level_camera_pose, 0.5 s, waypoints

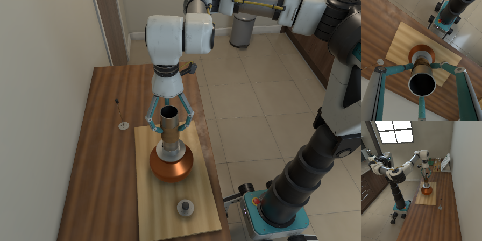R -33 564 464, 0 100 0, 14 0 -99, 50, tips 0 -31 199, 28 16 199, -27 16 199. Base. Camera 822, 0 76 65, 100 0 0
R492641366500600500514500401050t500500500i500500500m500500500 B500500500

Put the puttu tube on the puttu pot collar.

R492644366500600500514500401036t500520495i474482490m525485491
